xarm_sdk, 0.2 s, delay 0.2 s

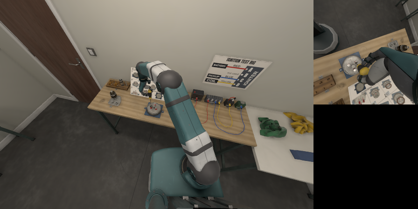R 601 246 279, 13 -59 -80, -19 77 -60, 34, tips 15 22 123, 24 69 125, 6 72 125. Base. Head 1 54. Camera 13 175 925, 59 1 -81, 2 -100 0
arm.set_servo_cartesian([601.5, 246.0, 278.9, -142.9, -0.4, -166.7])
arm.set_gripper_position(302)
arm.move_thumb(15.4, 21.7, 123.4)
arm.move_index(23.7, 69.4, 124.8)
arm.move_middle(6.3, 72.2, 125.5)
base.move(0.0, 0.0, 0.0)
head.move(1.0, 54.0)

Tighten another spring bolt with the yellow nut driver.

arm.set_servo_cartesian([604.7, 243.3, 277.6, -143.0, 0.1, -217.9])
arm.set_gripper_position(168)
arm.move_thumb(15.4, 32.7, 121.4)
arm.move_index(22.7, 63.0, 123.4)
arm.move_middle(6.4, 61.2, 122.4)
base.move(-0.1, 0.0, 0.0)
head.move(0.8, 53.9)
